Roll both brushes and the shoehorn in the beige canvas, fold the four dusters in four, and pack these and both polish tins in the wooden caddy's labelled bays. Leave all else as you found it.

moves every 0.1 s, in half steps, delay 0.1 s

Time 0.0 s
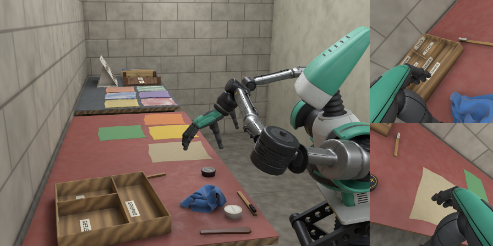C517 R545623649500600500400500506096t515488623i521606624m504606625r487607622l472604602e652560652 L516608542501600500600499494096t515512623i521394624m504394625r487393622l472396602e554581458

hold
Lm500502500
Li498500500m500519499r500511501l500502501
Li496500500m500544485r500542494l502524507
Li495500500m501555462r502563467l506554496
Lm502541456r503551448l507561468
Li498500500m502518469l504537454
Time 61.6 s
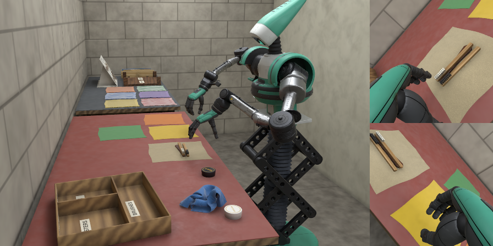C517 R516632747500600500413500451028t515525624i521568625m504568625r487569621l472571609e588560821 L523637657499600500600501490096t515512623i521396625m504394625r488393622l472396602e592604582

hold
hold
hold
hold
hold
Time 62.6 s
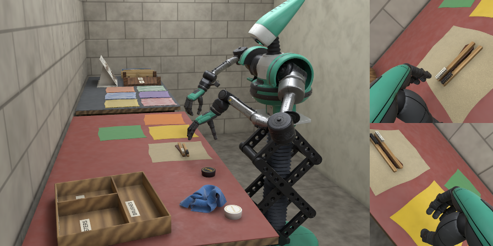C517 R514633745500600501413501451029t515525624i521569625m504569625r487569621l472571609e587561820 L521638656500600501600500490096t515511623i521397625m504394625r488394622l472396603e592604581

R497506477500502500500 L504508501t500487501i500510500m500512500r500511500l500508504
R496508469i500501500 L502510500t500487500i500507499m500512500r500511500
R495508464500502500500 L504510503t499490500i500508499m500512500r500511500l500508503
R495508464500504500500 L504510503t499489500i500511500m500512500r500511500l500509502
R495510464 L504510503t500487500i500512500m500512500r500511500l500512501
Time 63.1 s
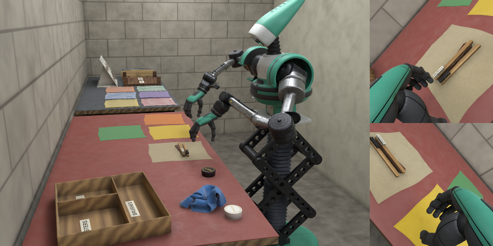C517 R513635737501600501412501453033t515523624i521571625m504571625r487572622l472573609e579566819 L522640656500600501600500490065t515493625i521414625m504414625r488413622l473413610e593605582

R495510462500502502500 L504512503t500489500i500512500m500512500r500512500l499508499
R495508462500502502500 L504512503t500490500i500511500m500512500r500512500l499505498
R495508462500502500500 L504512503t500492500i500505500m500505500r500505500l499506499
R495510462498502500500 L504512503t500498500i500504500m500504500r500505500l500505500
R495510464498504500500 L504512501i500501500m500501500
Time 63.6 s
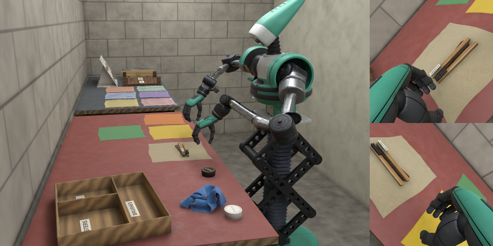C517 R512638727500600500411500455033t515523624i521571625m504571625r487572622l472573609e568573815 L523644657500600501600500490037t515479625i521427626m504427626r488426622l472425609e594606582

R495510464 L502510500t501494498i500506499m500504499
R495508462500502502500 L502510500t500498500i500501500m500501500
R497510463500502502500 L502512502498500500500t500494499i500503499m500502499
R497512465500504500500 L502514500t500501500i500498500m500499500
R499514465 L502512500t500501500
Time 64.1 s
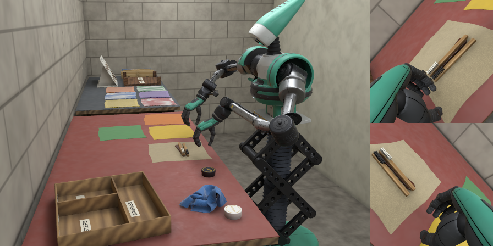C517 R510641717500600500409500458033t515523624i521571625m504571625r487572622l472573609e559581808 L523647657500600500600500490029t515475624i521431625m504430625r488429622l472426609e594607583

R503516466500502500500 L500512500
R506520469e476518477 L500512500
R508522471 L500512500
R511524476 L500510500
R516530481 L500512500
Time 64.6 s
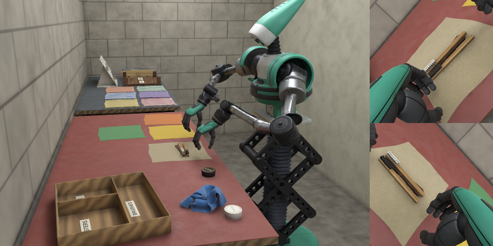C517 R512647709500600500409500459033t515523624i521571625m504571625r487572622l472573609e553586802 L523650657500600500600500490033t515477624i521429625m504429625r488429622l472426609e595608583

R516528483 L500512500
R513526484 L502510500
R511520488 L502508500
R510514492 L500506500
R505506497
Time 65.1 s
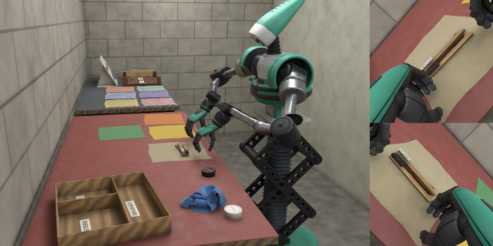C517 R516653705500600500409500459033t515523624i521571625m504571625r487572622l472573609e552591799 L524653657500600500600500490033t515477624i521429625m504429625r488429622l472426609e596609583

hold
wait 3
R500502500 L500502498
R500506500 L500506500
R500512498 L500512500
R498516498 L500516500502500500500
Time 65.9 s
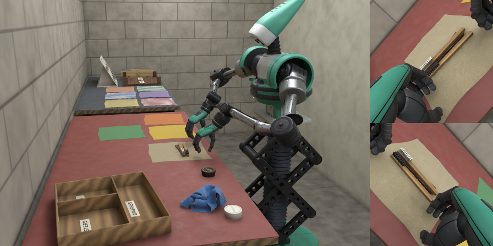C517 R515654705500600500409500459033t515523624i521571625m504571625r487572622l472573609e552592799 L523654657500600500600500490033t515477624i521429625m504429625r488429622l472426609e596609583

R498518498500502500500 L498518500
R500518500 L498518500
R500514500 L500514500
R500508500 L500508500
R500504500
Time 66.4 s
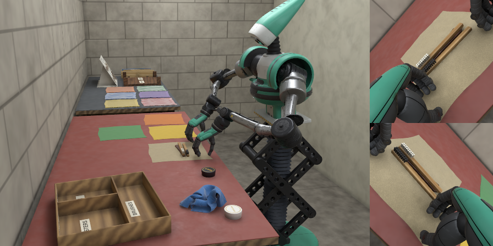C517 R515659704500600500409500459033t515523624i521571625m504571625r487572622l472573609e552594798 L523659657500600501600500490033t515477624i521429625m504429625r488429622l472426609e597610584

hold
L500500500
hold
hold
R500502500 L500502502
R500504500 L500504500
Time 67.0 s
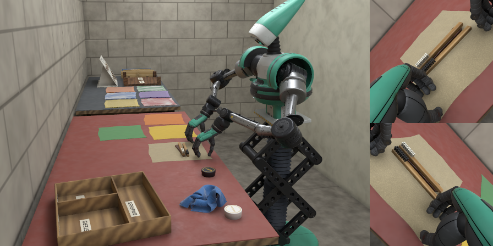C517 R515659704500600500409500459033t515523624i521571625m504571625r487572622l472573609e552594798 L523659658500600501600500490033t515477624i521429625m504429625r488429622l472426609e597610584

R500504500 L500504500
R500504500 L500504500
R500506500 L502506500
R500506500 L502506500
R500506500
